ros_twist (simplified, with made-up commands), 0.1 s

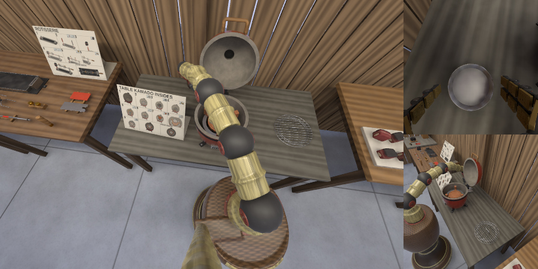R 814 127 43, 1 -42 -91, -100 -4 0, 126. Base. Camera 45 190 939, 45 -3 -89, -6 -100 0

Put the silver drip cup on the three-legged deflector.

twist: {linear: {x: 0.005, y: -0.007, z: -0.056}, angular: {x: 0.00, y: 0.00, z: 0.00}}
gripper: {position: 0.099}
cmd_vel: {linear: {x: 0.000, y: 0.000}, angular: {z: 0.00}}
